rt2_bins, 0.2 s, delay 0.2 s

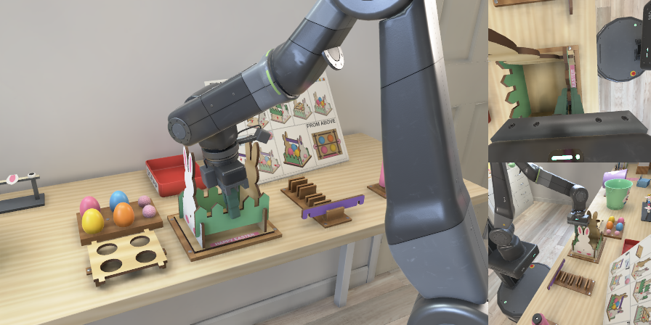R 480 136 856, 0 -18 -98, -100 1 0, 5. Base. Camera -161 417 1269, 83 -39 -40, -43 -90 1

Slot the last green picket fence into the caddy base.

0 128 128 122 128 128 128 254 128 128 128
